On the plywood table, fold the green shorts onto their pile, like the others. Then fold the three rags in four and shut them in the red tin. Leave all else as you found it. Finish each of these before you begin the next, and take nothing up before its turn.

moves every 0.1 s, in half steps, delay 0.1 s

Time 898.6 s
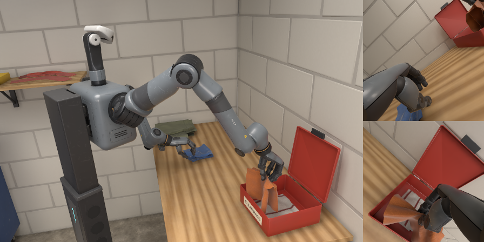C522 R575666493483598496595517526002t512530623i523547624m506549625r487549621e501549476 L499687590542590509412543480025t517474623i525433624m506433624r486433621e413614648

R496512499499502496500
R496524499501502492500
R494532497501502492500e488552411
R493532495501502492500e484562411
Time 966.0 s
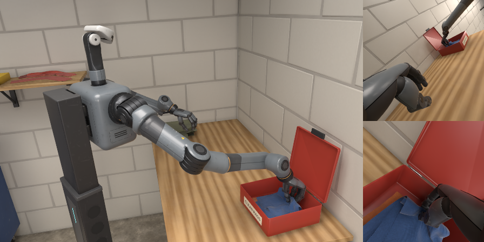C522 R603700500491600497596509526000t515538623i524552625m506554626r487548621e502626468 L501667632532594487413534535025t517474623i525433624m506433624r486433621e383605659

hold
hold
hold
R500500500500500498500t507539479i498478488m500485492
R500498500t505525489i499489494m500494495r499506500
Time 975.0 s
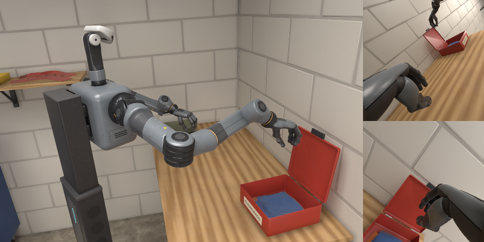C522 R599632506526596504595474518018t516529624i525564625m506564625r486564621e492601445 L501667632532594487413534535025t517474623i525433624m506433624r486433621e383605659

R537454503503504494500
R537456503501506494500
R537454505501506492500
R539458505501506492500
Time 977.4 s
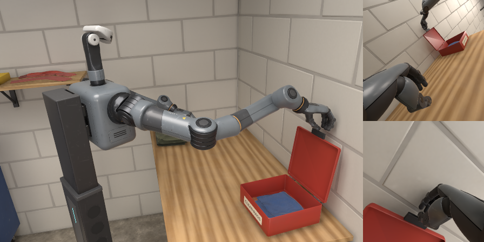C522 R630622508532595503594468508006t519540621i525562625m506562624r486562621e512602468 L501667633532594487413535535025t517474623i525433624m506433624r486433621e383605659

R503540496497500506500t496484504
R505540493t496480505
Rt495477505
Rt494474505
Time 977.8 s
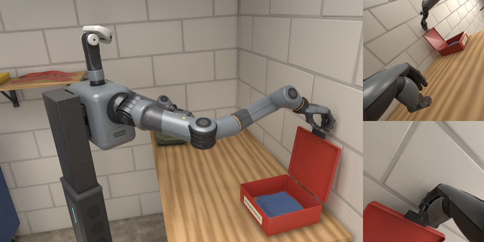C522 R630622508531595503595469508003t520543620i525562625m506562624r486562621e512602468 L500667632532594487413535535025t517474623i525433624m506433624r486433621e383605659

R507540495t494472505
R507538495t494467505i500503500m500503501r500503500
R505530495499500504500t494466504m500503500
R505520495498500502500t493464503
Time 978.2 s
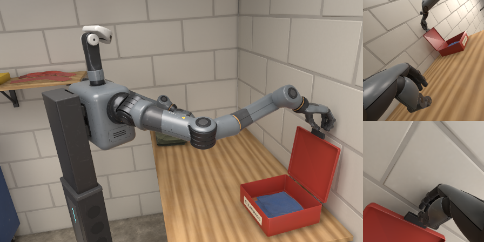C522 R630621508531595504595468508010t518538622i525564625m506564625r486564621e512602468 L500667632532594487413535535025t517474623i525433624m506433624r486433621e383605659

R501512496t494464502
R500506498498500500500t494468501
R499510496
R501516496t498484500
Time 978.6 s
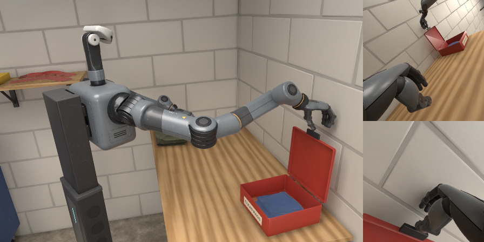C522 R629618508532595503594468508037t514512624i525565625m506565624r486565621e512601467 L501667632532594487413535535025t517474623i525433624m506433624r486433621e383605659

R502518498t499493500
R502516500t500499501 L504500501
Rt501505501
Rt502508501
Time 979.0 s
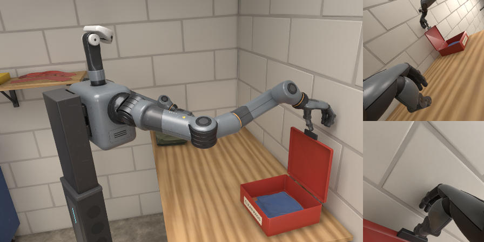C522 R629618508531595503595469508038t513511625i525565625m506565624r486565621e512600467 L501667633532594487413534535025t517474623i525433624m506433624r486433621e383605659

Rt502509500
Rt502509499
Rt502507499
R500508500t501505499
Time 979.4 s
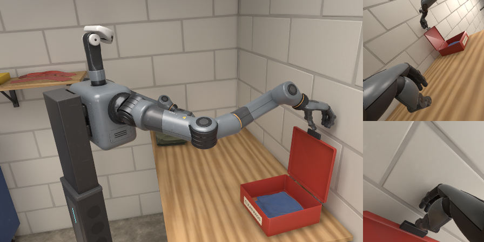C522 R630619508531595503595469508024t516525624i525565625m506565624r486565621e511601467 L501667633532594487413534535025t517474623i525433624m506433624r486433621e383605659

Rt501504499
hold
R498498500
R498490500500500502500
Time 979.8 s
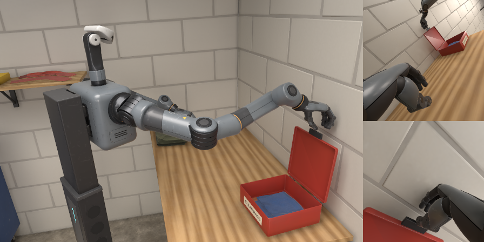C522 R629620508531595503595468509020t517529623i525565625m506565624r486565621e511601466 L501667632532594487413534535025t517474623i525433624m506433624r486433621e383605659

R498486498
R498484498499500504500
R498488500
hold
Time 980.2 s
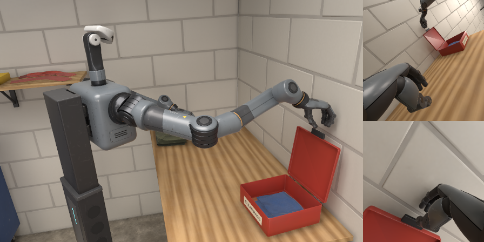C522 R629617508529596502595471509020t517529623i525565625m506565624r486565621e512599467 L501667633532594487413534535025t517474623i525433624m506433624r486433621e383605659

R500500498 L500500498
hold
hold
R498508500500500502500
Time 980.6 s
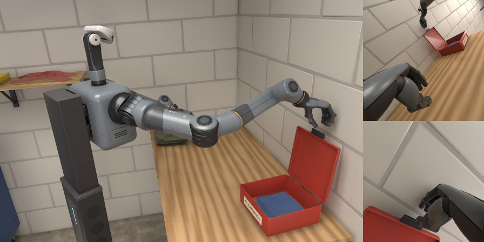C522 R629617508529596502595471509020t517529623i525565625m506565624r486565621e512599467 L501667632532594487413534535025t517474623i525433624m506433624r486433621e383605659

R498518500
R500522500501500504500e500500500
R500522500
R500520498498500502500
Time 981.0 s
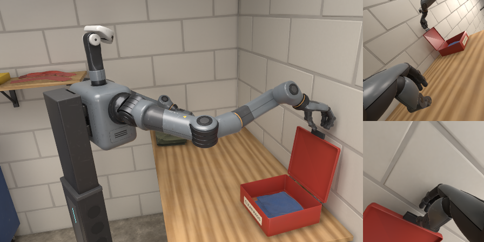C522 R629621508527596503596473509020t517529623i525565625m506565624r486565621e512600467 L501667632532594487413534535025t517474623i525433624m506433624r486433621e383605659

R500522500499500504500
R500520500
R500518500501500504500
R500510500
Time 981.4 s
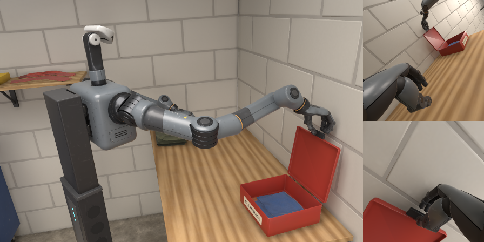C522 R629625507524597502597476509020t517529623i525565625m506565624r486565621e512601468 L501667632532594487413534535025t517474623i525433624m506433624r486433621e383605659

L500500500
hold
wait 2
R492500497500500498500
R483500496499500496500
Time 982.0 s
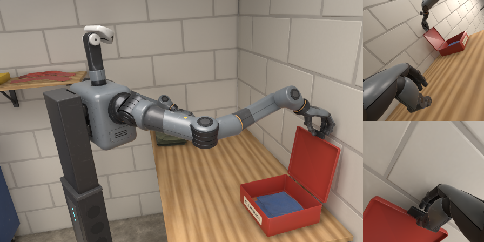C522 R628626507524597502597476509020t517529623i525565625m506565624r486565621e512601467 L501667632532594487413534535025t517474623i525433624m506433624r486433621e383605659

R479498493499500496500
R475498491501500496500
R473498492501498496500
R471500492501498494500
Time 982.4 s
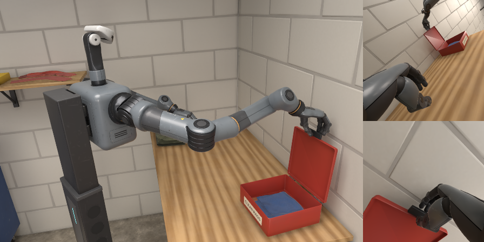C522 R623625506528596502596472509020t517529623i525565625m506565624r486565621e507600460 L501667632532594487413534535025t517474623i525433624m506433624r486433621e383605659

R469500492501500494500
R464502491501500494500
R462502491501498494500e471482462
R460502489501498494500
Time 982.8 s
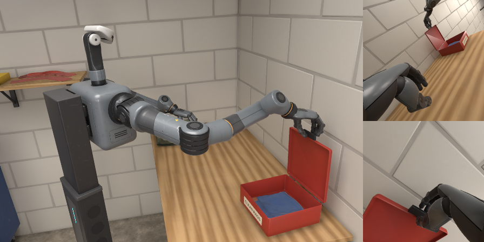C522 R616626504533594503594467510020t517529623i525565625m506565624r486565621e501598452 L501667632532594487413534535025t517474623i525433624m506433624r486433621e383605659

R460502491501498494500 L498500500
R460506491501498494500
R458508491501498492500
R456510490501498492500
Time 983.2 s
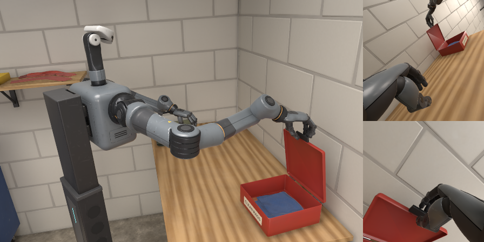C522 R607626502538592505592462511020t517529623i525565625m506565624r486565621e493599445 L501667632532594487413534535025t517474623i525433624m506433624r486433621e383605659

R456510486501498492500
R455512484501498492500
R454516486501498492500
R454518488501498492500e453532480 L502500500
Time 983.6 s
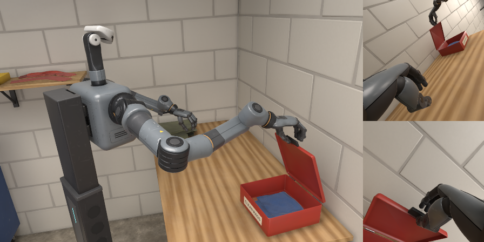C522 R598629500544590506589456512020t517529623i525565625m506565624r486565621e483607439 L501667632532594487413534535025t517474623i525433624m506433624r486433621e383605659

R454522488501498492500e449536483 L502500500
R456526488501498492500e448538485
R456528488501500492500e448538489
R458528489501498492500 L498500500
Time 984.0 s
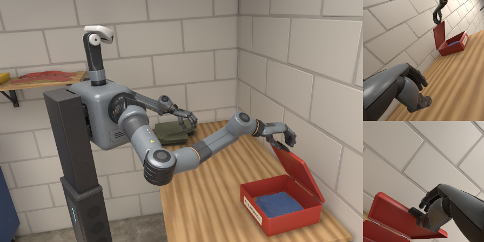C522 R588634497550587507586450512020t517528623i525565625m506565624r486565621e472615436 L501667632532594487413534535025t517474623i525433624m506433624r486433621e383605659

R462526491501498492500
R466526490501498494500
R473526494501498496500t499500500
R479522495501498496500
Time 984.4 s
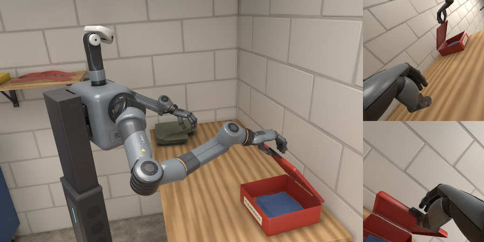C522 R581639495554584508583445513021t517528623i525565625m506565624r486565621e462622436 L501667632532594487413534535025t517474623i525433624m506433624r486433621e383605659

R487514496
hold
Rt500501500
hold
R498500500t500498500i500503500m500503500r500503500
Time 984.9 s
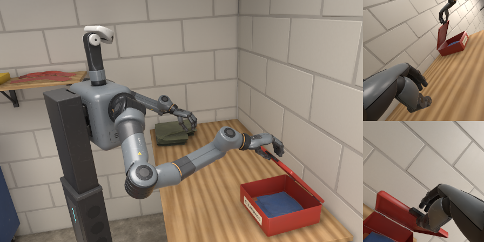C522 R579641495555583509582444513021t516528624i525565625m506565624r486565621e459624436 L501668632532594487413534535025t517474623i525433624m506433624r486433621e383605659

R492506497500500498500t500495500i500505500m500505500r500505500
R487514496499500496500t501495500
R483520494501500496500t501496500 L500498500
R479522493501498496500
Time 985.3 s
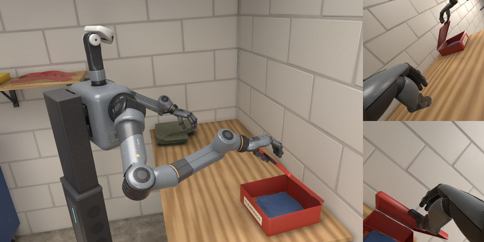C522 R577644494557582509581443513031t517522624i526570625m506570624r485570621e455628438 L501667632532594487413534535025t517474623i525433624m506433624r486433621e383605659

R477526493501498494500 L500500500
R477530493501498494500
R477534493501498494500t500501500
R475538493501498494500t500502500
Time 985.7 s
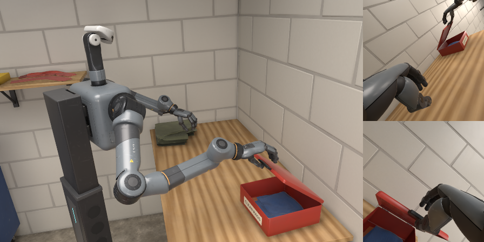C522 R572650493560579511578439514033t517521624i526570625m506570624r485570621e446634441 L501667632532594487413534535025t517474623i525433624m506433624r486433621e383605659

R477540493501500494500
R477540493503498492500t500503499
R479540497503498492500t500503499
R479542497501498494500
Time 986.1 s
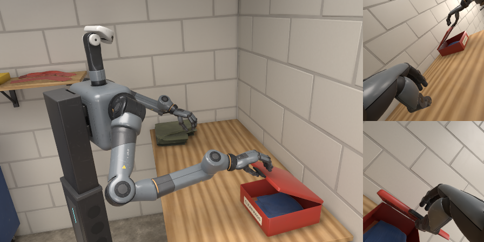C522 R567658491565575512574434514031t517523623i526570625m506570624r485570621e436643450 L501667632532594487413534535025t517474623i525433624m506433624r486433621e383605659

R481542496501498494500t500502500
R483544494501498494500t500502500
R485540494501498494500
R487540496501498494500
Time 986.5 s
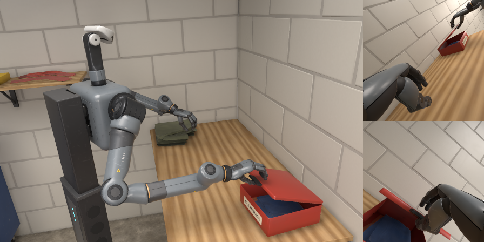C522 R563667491568572514571431515030t517524623i526570625m506570624r485570621e428650461 L501667632532594487413534535025t517474623i525433624m506433624r486433621e383605659

R489540495501500494500
R490540497501500494500
R492538497501498494500
R492536497501498496500
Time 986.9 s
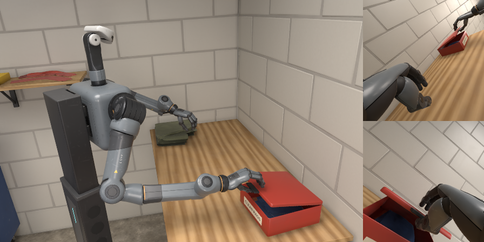C522 R561676490571569515567427515030t517524623i526570625m506570624r485570621e424654472 L501667632532594487413534535025t517474623i525433624m506433624r486433621e383605659

R494534499501498496500
R496532499501500496500
R498528498501500496500
R498526498501500496500
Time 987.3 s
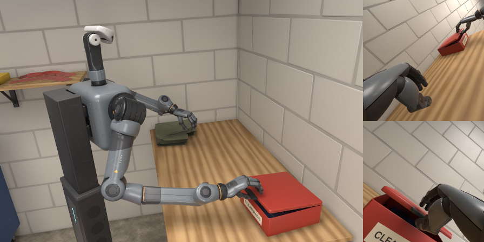C522 R560682490573566516564425515030t517524623i526570625m506570624r485570621e424657480 L501667632532594487413534535025t517474623i525433624m506433624r486433621e383605659

R498522500
R498518500502498498500t500501501
R500514500
R502512500
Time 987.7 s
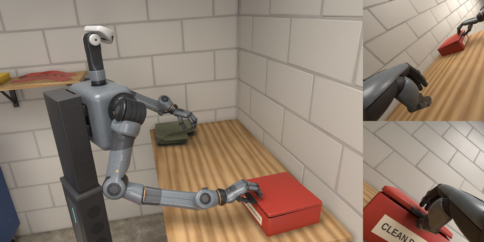C522 R560687490575564518563423514030t517523624i526570625m506570624r485570621e425658483 L501667632532594487413534535025t517474623i525433624m506433624r486433621e383605659

R502508500t500501500
hold
Rt500501499
Rt500500499
R496500499t500498499i500501499m500501500r500502500 Lt499504500i500496500m500496500r500496500
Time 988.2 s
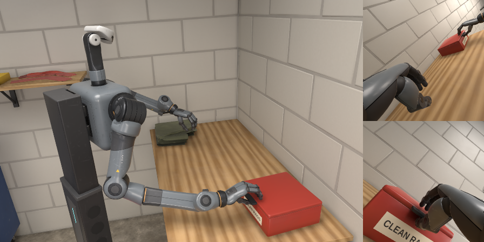C522 R560688490575564518563423514029t517525624i526570625m506570624r485570621e425658483 L501667632532594487413534535025t517474623i525433624m506433624r486433621e383605659

R490500497t500492500i501507500m500507500r499507500 L496496501500498500500t499509500i501491500m500490500r499491500
R481500496t500487500i501512500m500512500r499512500e481492494 L494490501t500514500i501486500m500486500r499486500
R477498495t500483500i502516500m500516500r499515500e479490491 L492488501500498498500t500517500i502483500m500483500r499484500
R473498492t500482500i502517500m500518500r498517500e475488491 L490490501500496498500t500518500i502482500m500483500r498482500
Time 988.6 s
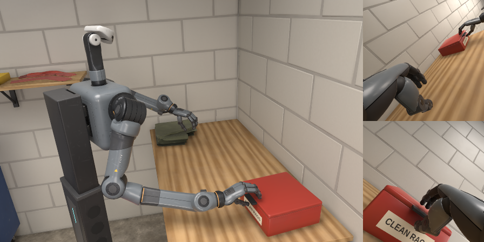C522 R557688489575564517563423514052t517513624i527581625m506581624r484582621e422657482 L500666633532594487413535534051t517487623i527419625m506419625r484419621e382604659

R464496491498500502500t500486500i501514500m500514500r499513500e466482486 L490490499500496498500t500515500i501486500m500486500r499486500
R456492490499500504500i501508500m500508500r499508500e457476478 L492490501500498498500t500509500
R452490488499500506500e454470474 L490490501500498498500
R452488488497500508500e454468474 L490490501500498498500
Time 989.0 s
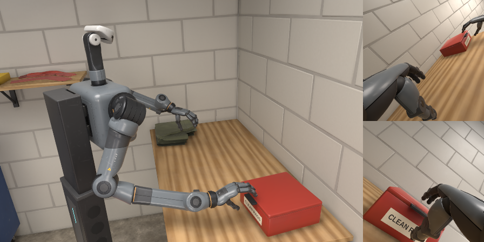C522 R548686487573567517565425515079t517499624i528595625m506595625r483595621e413652478 L498664633534593488412536532080t517501623i528405625m506405625r483405622e379603660

R458474491497500508500 L492488499498498498500
R468460490499502508500 L492490499498498498500
R472452490499502508500 L492490501500496498500
R472452490499502508500 L492490501500496498500
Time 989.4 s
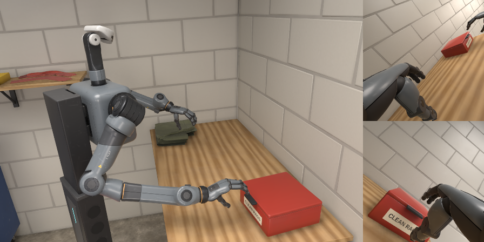C522 R540679485568571515570430515080t517499623i528595625m506595625r483595621e405645472 L497662633536593488412538530080t517502624i528405625m506405625r483405621e376601660

R472452490499504508500 L492490501500498498500
R472452490499504508500 L490490501500498498500
R473452492497502506500 L490490501500498498500
R475452491497502506500 L490490501500498498500
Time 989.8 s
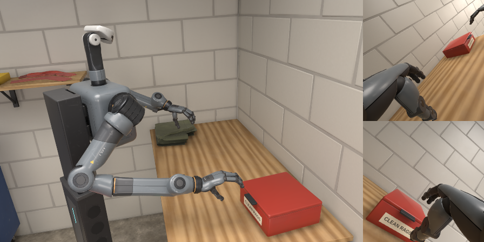C522 R534669483564576512574434514080t517499623i528595625m506595625r483595621e399636466 L495659633537592488412539528080t517502624i528405625m506405625r483405621e374600660

R474452489499502508500 L492490501500498498500
R475454491499502508500 L494490499498498498500
R485472494 L496494499
hold
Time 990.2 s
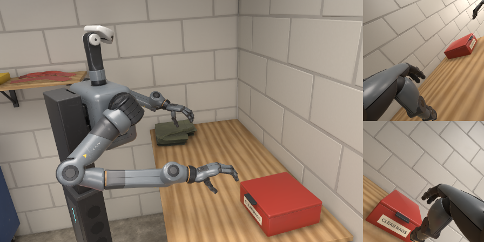C522 R529660481561579511578438514080t517499623i528595625m506595625r483595621e395627460 L493657633539591488412540527080t517502624i528405625m506405625r483405621e371600660

R500500500
hold
hold
hold
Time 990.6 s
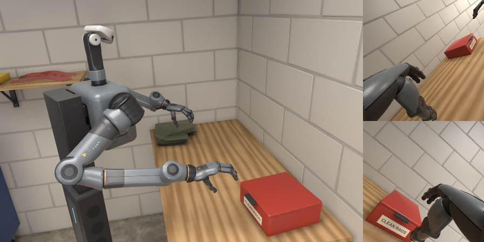C522 R529660481561579511578438514080t517499623i528595625m506595625r483595621e394627460 L493657633538592488412540527080t517502624i528405625m506405625r483405621e371600660

hold
hold
hold
hold
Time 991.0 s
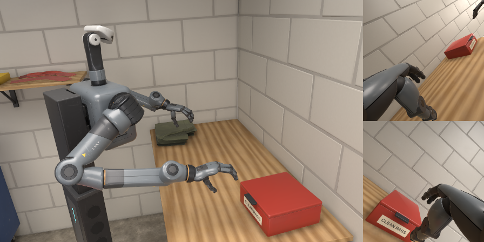C522 R529660481561579511577438514080t517499623i528595625m506595625r483595621e394627460 L493657633538592488412540527080t517502624i528405625m506405625r483405621e371600660

hold
hold
hold
hold
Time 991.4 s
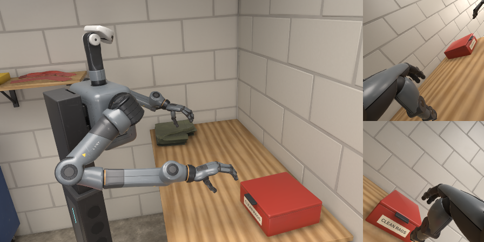C522 R529660481561579511577438514080t517499623i528595625m506595625r483595621e395627460 L493657633538592488412540527080t517502624i528405625m506405625r483405621e371600660

done
